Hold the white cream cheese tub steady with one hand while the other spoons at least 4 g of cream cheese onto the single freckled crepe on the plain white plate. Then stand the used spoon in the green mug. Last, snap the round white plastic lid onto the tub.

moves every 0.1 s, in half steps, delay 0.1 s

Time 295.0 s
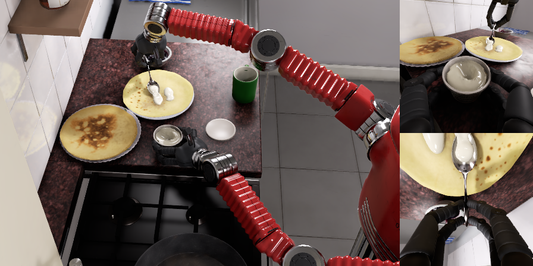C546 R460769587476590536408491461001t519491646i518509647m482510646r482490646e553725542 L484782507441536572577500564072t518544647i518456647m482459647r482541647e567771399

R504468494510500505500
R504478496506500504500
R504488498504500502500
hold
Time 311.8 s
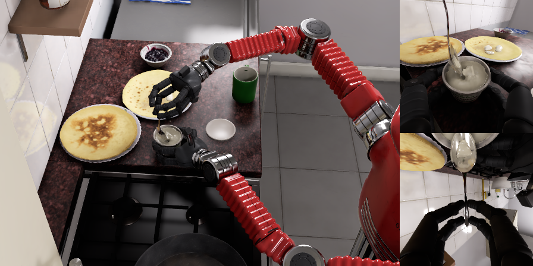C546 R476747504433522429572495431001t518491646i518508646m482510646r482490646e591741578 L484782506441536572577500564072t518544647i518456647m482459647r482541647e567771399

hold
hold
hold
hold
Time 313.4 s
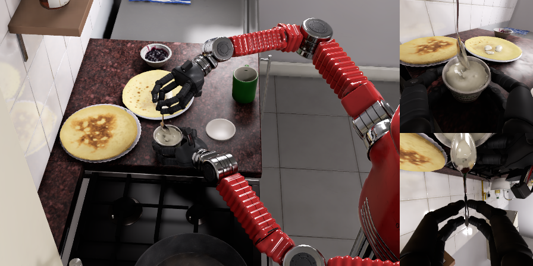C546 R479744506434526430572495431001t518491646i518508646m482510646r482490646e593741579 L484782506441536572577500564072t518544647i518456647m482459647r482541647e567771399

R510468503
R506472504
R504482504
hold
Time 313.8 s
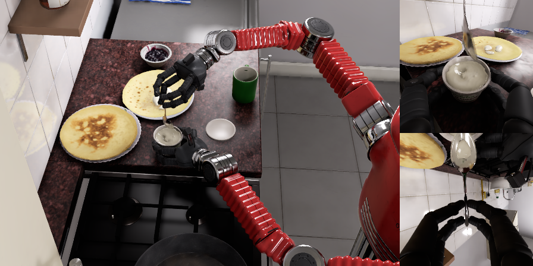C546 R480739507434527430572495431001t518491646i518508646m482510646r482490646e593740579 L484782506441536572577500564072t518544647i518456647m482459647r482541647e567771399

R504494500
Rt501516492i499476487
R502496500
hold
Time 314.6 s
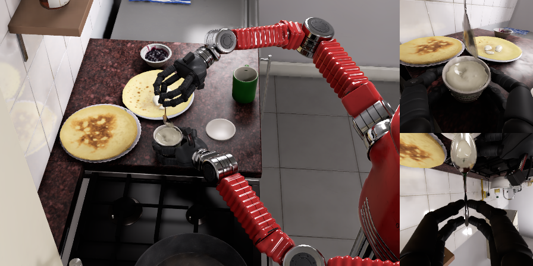C546 R480738507434527430572495431001t519491646i518508647m482510646r482490646e593740579 L484782507441536572577500564072t518544647i518456647m482459647r482541647e567771399

R547480543498488504500 Lt500501500i500499500m500499500r500501500
R564474560496482504500
R575468569496480506500 Lt500501500i500499500m500499500r500501500
R579466573496478506500 Lt500501500i500499500m500498500r500502500
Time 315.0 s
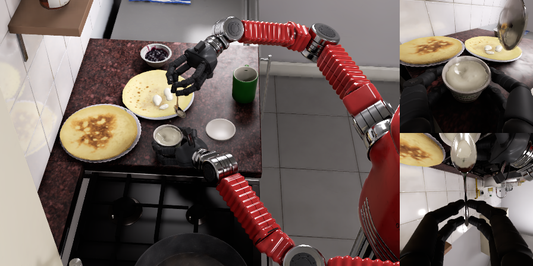C546 R491735517440524423578495438001t519491646i518508647m482510646r482490646e599747581 L484782506441536572577500564074t518546647i518455647m482458647r482542647e567771399

R579468573496480506500 Lt500503500i500497500m500497500r500503500
R579470575496482504500e530542504 L502496500t500506500i500493500m500493500r500508500
R581474577498484504500e532534504 L504492496t500509500i500491500m500489500r500511500
R583478577500488502500 L508488493t500510500i500490500m500487500r500513500
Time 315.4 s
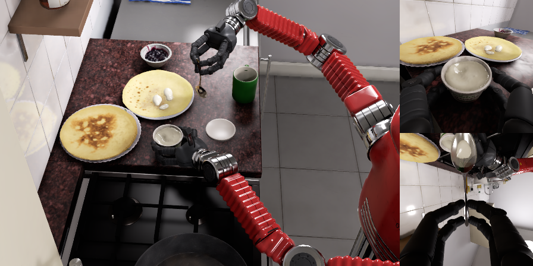C546 R507728532450520416586497448001t519491646i518508647m482510646r482490646e607758583 L484782507441536572577500564084t518550647i518450647m482454647r482547647e567771399

R583482577502494502500 L511480485t500509500i500491500m500488500r500511500
R583486577504498500500 L517472483t500505500
R584490579504500500500 L523466478
R583494577506504498500 L522466476i500499499
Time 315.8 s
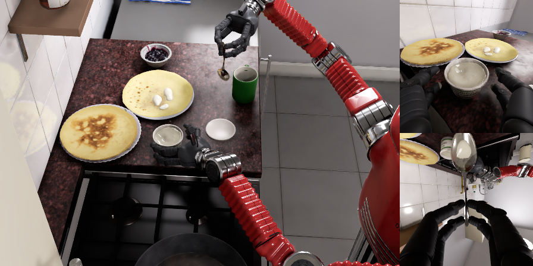C546 R524726547453521414587499451001t519491646i518508647m482510646r482490646e612765583 L486778503440536572577500564104t518560647i518440647m482440647r482559647e566771395

R575502569506504498500e526526496 L520468477
R564514558506504498500e528524496 L519470479
R541538537e526528494 L515476485
R519560519e525538490 L509484491
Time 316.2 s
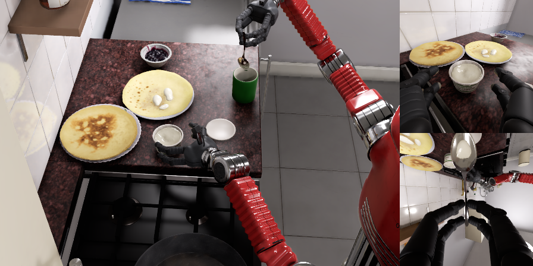C546 R539728561450524417586500448001t519491646i518508647m482510646r482490646e618772582 L490772499440536572577500564104t518560647i518440646m482440647r482559647e565771388

R507572508502500498500e527542488
R504574504e527540488 L502496498
R502572504502500500500e525538486
R502566504502500500500e521534487
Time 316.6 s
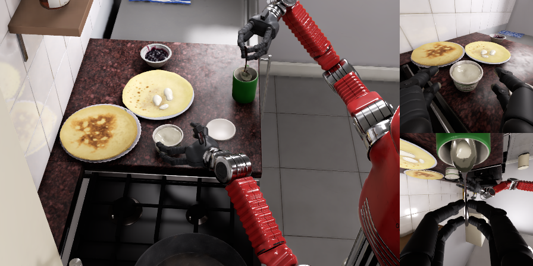C546 R540744562450525417586500448001t519491646i518508647m482510646r482490646e623780580 L491771498441536572577500564104t518560647i518440646m482440647r482559647e565771386

R502552504e517526489
R502530502
R502512500
hold
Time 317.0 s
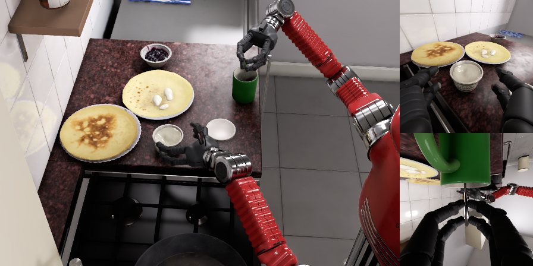C546 R540753563450526417586500448001t519491646i518508647m482510646r482490646e627785577 L491771498441536572577500564104t518560647i518440646m482440647r482559647e565770386

hold
hold
hold
R502498502
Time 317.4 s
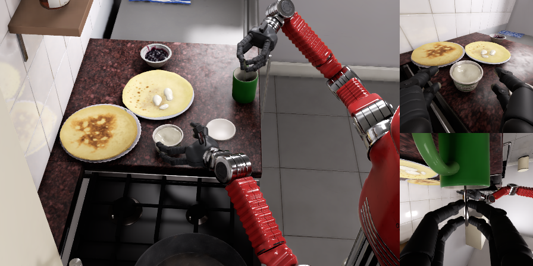C546 R540754563450526417586500448001t519491646i518508647m482510646r482490646e627786577 L491771498441536572577500564104t518560647i518440646m482440647r482559647e565770386

R502502502
R502504500
R502506500
R500506500
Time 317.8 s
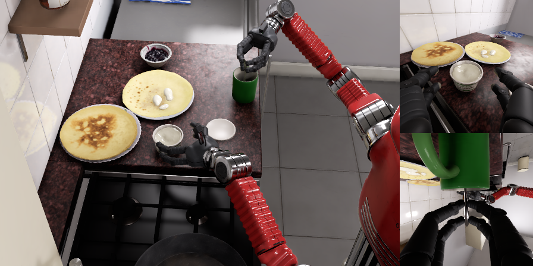C546 R540755563450526417586500448001t519491646i518508647m482510646r482490646e627786577 L491771498441536572577500564104t518560647i518440646m482440647r482559647e565770386

R500508500
R502506500
R502498500
hold
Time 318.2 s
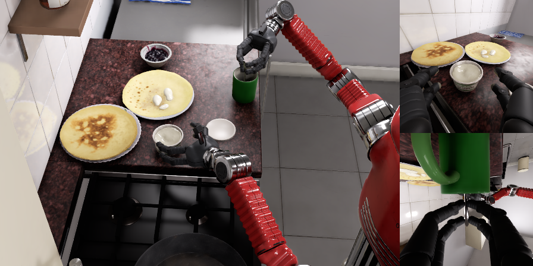C546 R540756563450526417586500448001t519491646i518508646m482510646r482490646e627787576 L491771498441536572577500564104t518560647i518440646m482440647r482559647e565770386

hold
hold
hold
hold
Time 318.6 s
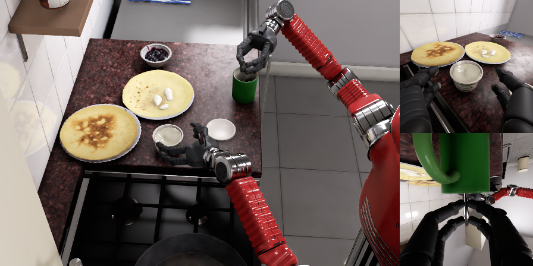C546 R540756563450526417586500448001t519491646i518508647m482510646r482490646e627787577 L491771498441536572577500564104t518560647i518440646m482440647r482559647e565770386

Rt499516492i501479489m501479489r501521489
Rt499511496i500481491m500482492r500518492
Rt499491504i500503502m500503502r500497502
Rt500466507i500527506m500531506r500469506
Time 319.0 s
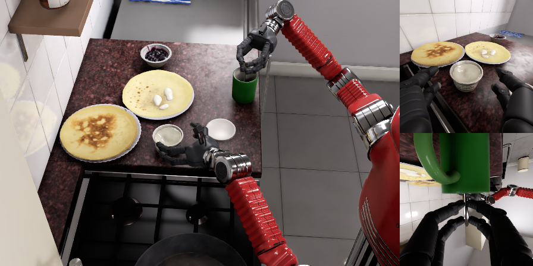C546 R540756563450526417586500448002t518490647i518508647m482511646r482489646e627787577 L491771498441536572577500564104t518560647i518440646m482440647r482559647e565770386

Rt500445502i500554503m500550504r500451504
Ri500558498m500548500r500453500
Rt500470494i500541494m500535495r500464495
Rt500485496m500521495r500479495
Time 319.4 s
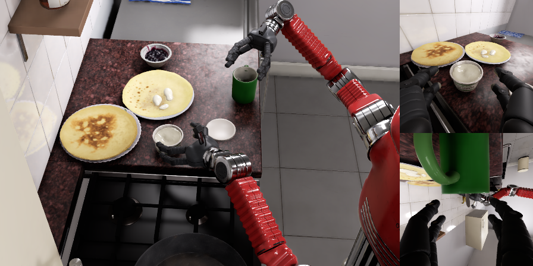C546 R540756563450526417586500448108t518437650i518562651m482559651r482442651e627787576 L491771498441536572577500564104t518560647i518440646m482440647r482559647e565770386

Rt500493497
Rt500497499m500505498
R502496500t500501499i500500499m500500499r500499499
R504486506t500509499i500496499m500496499r500503499 L504492496500502500500
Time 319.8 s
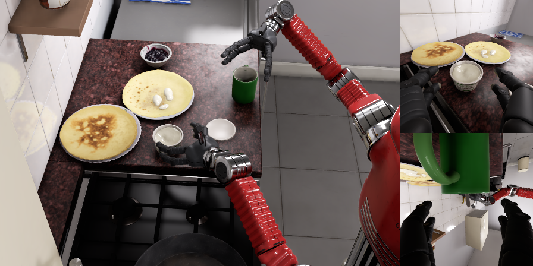C546 R540756563450526417586500448126t518427647i518573647m482574647r482427647e627787576 L491771498441536572577500564104t518560647i518440646m482440647r482559647e565770386

R509472513t500512500i500493500m500493500r500507500 L507484489500504502500
R513452519502498500500t500511500i500491500m500491500r500509500 L514470475500508504500
R518438523504498500500i500490500m500490500r500510500 L521456460502514504500
R511446507512494499500t500498501i500496501m500497501r500502501 L526444446502518506500
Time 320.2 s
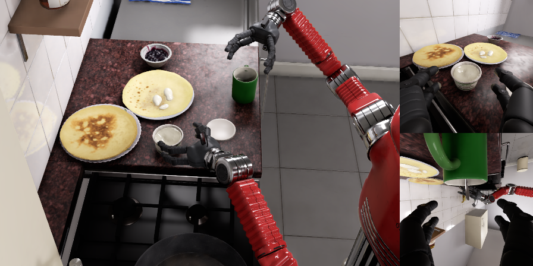C546 R542749566451527417586500449108t518440647i518564647m482564647r482435647e626784578 L493767494443535575580501560104t518560647i518440646m482440647r482559647e565770383

R501474482522488499500t500493500i500501500m500501500r500498500 L530438442502520506500
R491498462528484496500t500497499i500499499m500498499r500501499 L532436440500522506500
R487510453532482496500t500503499i500497499m500497499r500502499e487464511 L532436440500522506500
R485512451532482498500t500506500i500497500m500497500r500503500 L534436440503520508500
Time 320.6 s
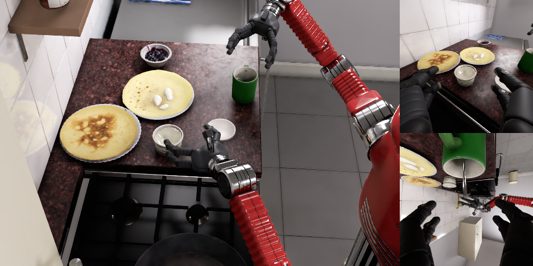C546 R542746562459541419590506457109t518436647i518561647m482561647r482438647e621777581 L499755482453532582587504548104t518560647i518440646m482440647r482559647e564765368

R485512451532482498500i500496501m500496501r500503501 L536436437503520508500
R485510453534482498500t500510502i500485502m500485502r500514502 L534440438502520506500
R483510455534482496500t500499500i500500499m500500499r500500499 L532444440502520506500
R483510457534482496500t501500500i500499500m500499500r500500499 L527456454500516504500
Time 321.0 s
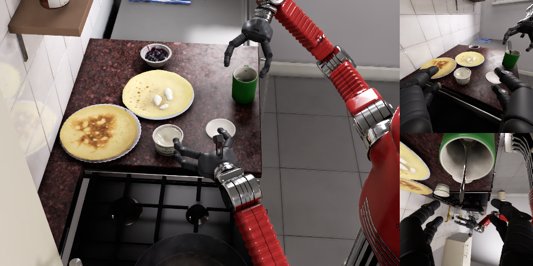C546 R539749552470560426595513472090t518445648i518552648m482552648r482446648e617769583 L506742469463528589593508536104t518560647i518440646m482440647r482559647e566762356

R483510457534482498500t500497499i500507499m500507499r500495499 L520468469500510502500
R483508459532482498500r500498499 L511482485500506502500
R483508463532482498500
R481506463532482498500
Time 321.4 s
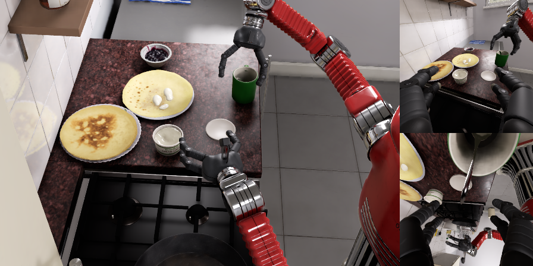C546 R535752544481577439598515488099t518442647i518557647m482557647r482442647e610760583 L509737464469527591595510529104t518560647i518440646m482440647r482559647e567761350

R481506463534482496500
R482502465534484496500
R481502463534482498500
R482500465532482498500
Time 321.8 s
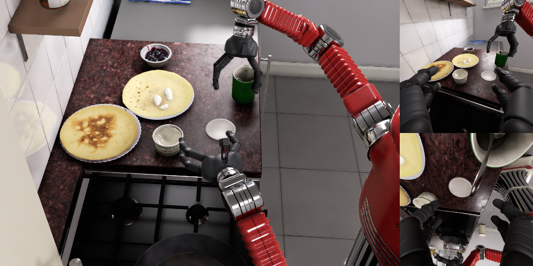C546 R531754537490590458599512504100t518442647i518558647m482558647r482441646e602748582 L509737464469527591595510529104t518560647i518440646m482440647r482559647e567761350

R480500467532482498500
R478498469532482498500
R478498467532482498500
R480500471530484498500
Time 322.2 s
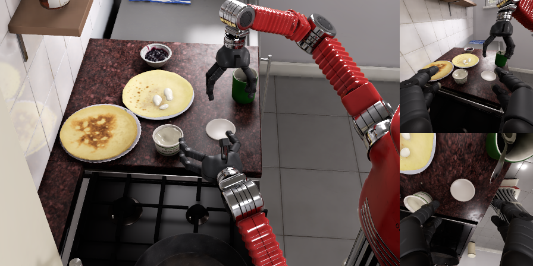C546 R526755531497598479598507520100t518442647i518558647m482558647r482441646e593736578 L509737464469527591595510530104t518560647i518440646m482440647r482559647e567761350

R480508473528486498500e458466473
R485530479522488499500
R489554487516492499500
R496574494508496499500
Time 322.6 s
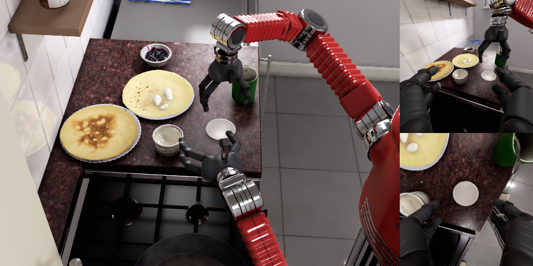C546 R522760526500600498595501530100t518442647i518558647m482558647r482441646e585729573 L509737463469527591595510530104t518560647i518440646m482440647r482559647e568760350

R500584498504498500500
R502574500
R502552500
R502524500
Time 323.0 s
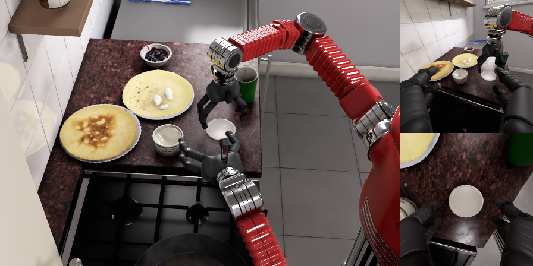C546 R522776526501600501595499532100t518442647i518558647m482558647r482441646e585733574 L509737464469527591595510529104t518560647i518440646m482440647r482559647e568761350

hold
hold
hold
R502504502
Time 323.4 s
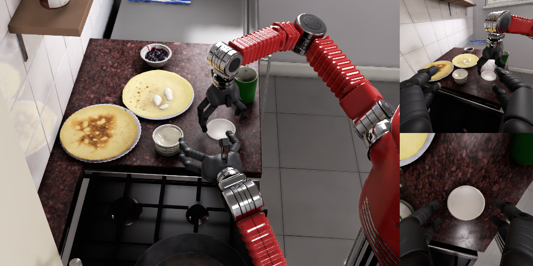C546 R522778525500600501595499532100t518442647i518558647m482558647r482441646e585734575 L509737464469527591595510529104t518560647i518440646m482440647r482559647e567761350

R500512502
R500522502
R500528502
R502526502
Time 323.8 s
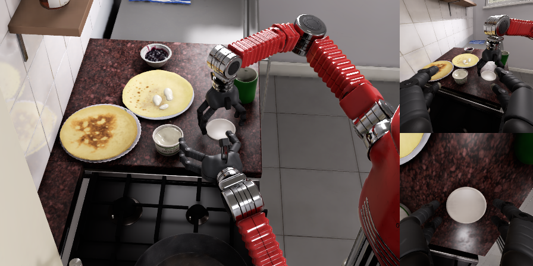C546 R521782526500600500595499532100t518442647i518558647m482558647r482441646e586735575 L509737464469527591595510529104t518560647i518440646m482440647r482559647e568761350

R502520500
R502510500
R500504500
hold
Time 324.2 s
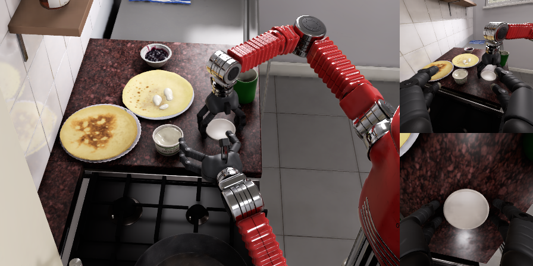C546 R521786526500600500595499532100t518442647i518558647m482558647r482441646e586736575 L509737464469527591595510529104t518560647i518440646m482440647r482559647e568761350

hold
hold
Rt500505500i500497500m500497500r500504500
Rt500507500i500496500m500496500r500506500
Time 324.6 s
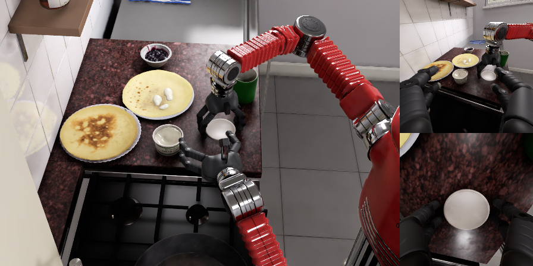C546 R521786526500600500595500532100t518442647i518558647m482558647r482442646e586736575 L509737464469527591595510529104t518560647i518440646m482440647r482559647e568761350

Ri500495500m500496500
Rt500502500i500495500m500495500r500506501
Ri500495500m500495500r500506501
Ri500495500m500495500r500506500
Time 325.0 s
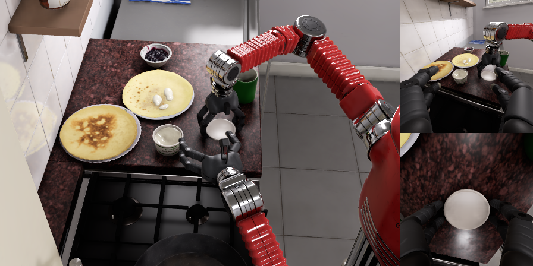C546 R521786526500600500595500532088t518448647i518552647m482553647r482447646e586736575 L509737464469527591595510529104t518560647i518440646m482440647r482559647e568761350

Rt500502500i500495500m500495500r500505500
Rt500503500i500495500m500495500r500505500
Rt500503500i500495500m500495500r500501500
Rt500503500i500501500m500501500
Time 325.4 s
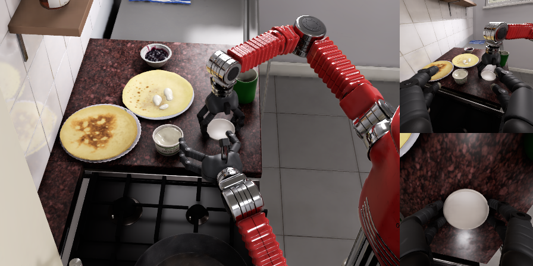C546 R521786526500600500595500532082t518450647i518548647m482549647r482450646e586736575 L509737464469527591595510529104t518560647i518440646m482440647r482559647e568761350

Rt500502500i500496500m500495500r500506500
R502500500t500505500i500490500m500490500r500511500
hold
hold
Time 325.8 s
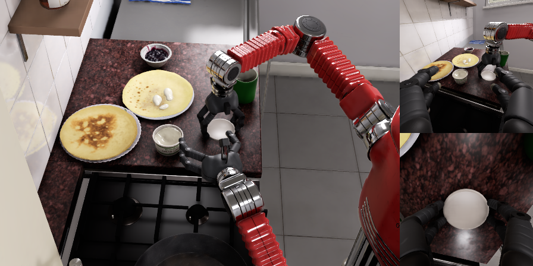C546 R521786526500600500595500532080t518451647i518547647m482548647r482451646e586736575 L509737464469527591595510529104t518560647i518440646m482440647r482559647e568761350

Ri500492500
hold
hold
R502498502
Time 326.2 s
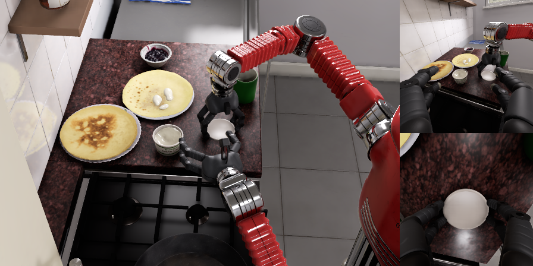C546 R521786526500600500595500532079t518451647i518546647m482547647r482451646e586736575 L509737464469527591595510529104t518560647i518440646m482440647r482559647e568761350

R502494502
R502488500
R502484500
R502480500t500507500i500491500m500491500r500510500
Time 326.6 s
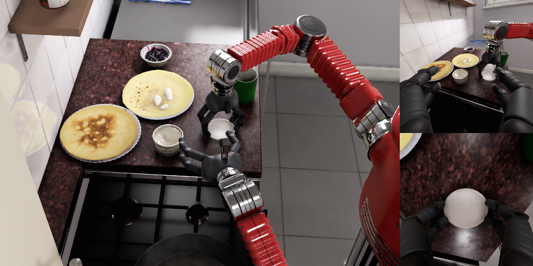C546 R521785526500600500595499532072t518454647i518542647m482542647r482456646e586736575 L509737464469527591595510529104t518560647i518440646m482440647r482559647e568761350

R502474502i500492499r500509500
R502462500
R500452500i500493498m500494499
R492448497500506500500
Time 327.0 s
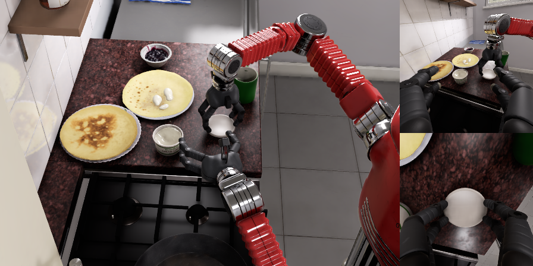C546 R521779526500600500595500532066t518458647i518540647m482541647r482455647e586734575 L509737464469527591595510529104t518560647i518440646m482440647r482559647e567761350

R481450491500514500500i500494499
R467460482500526500500
R454468477500534502500
R450476477500534502500e462472467
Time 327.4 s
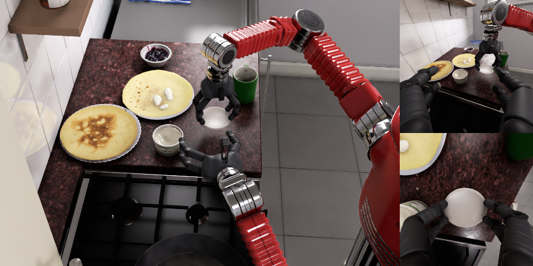C546 R516770523500600500598499519066t518458647i518540646m482540646r482455647e582728571 L509737464469527591595510529104t518560647i518440646m482440647r482559647e567761350

R452476477498534500500e466476468
R465482482498526500500e472482474
R479486489500516502500
R492492497500508502500
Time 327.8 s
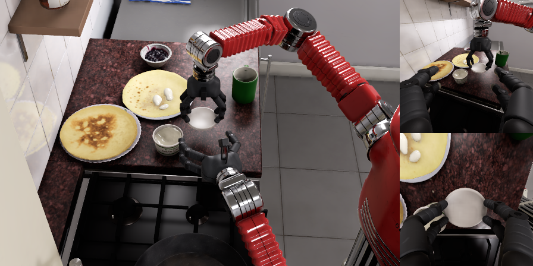C546 R507766519500600500600500498066t518458647i518540646m482540646r482455647e575723565 L509737463469527591595510530104t518560647i518440646m482440647r482559647e567761350

hold
hold
R502498500
hold
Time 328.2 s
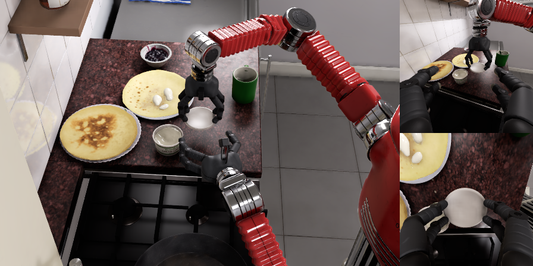C546 R506766519500600500600500495066t518458647i518540646m482540646r482455647e574722564 L509737464469527591595510529104t518560647i518440646m482440647r482559647e567761350

R494498496
R483498491
R469498484
R454498477
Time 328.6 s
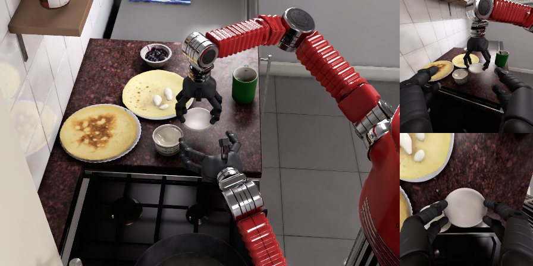C546 R503766518500600500600500496066t518458647i518540646m482540646r482455647e572721563 L509737464469527591595510529104t518560647i518440646m482440647r482559647e567761350

R446500472
R442500470
R442500470
R444500472
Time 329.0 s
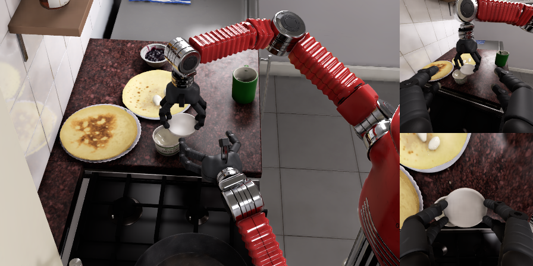C546 R492767512500600500600500496066t518458647i518540646m482540646r482455647e564718553 L509737464469527591595510530104t518560647i518440646m482440647r482559647e567761350

R456506477
R471512484
R485514493
R496512498
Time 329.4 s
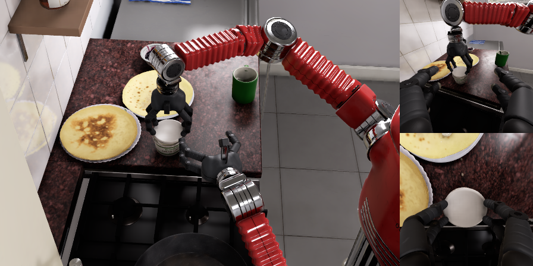C546 R483769508500600500600500496066t518458647i518540646m482540646r482455647e557717544 L509737464469527591595510530104t518560647i518440646m482440647r482559647e567761350

hold
hold
R502496502
hold
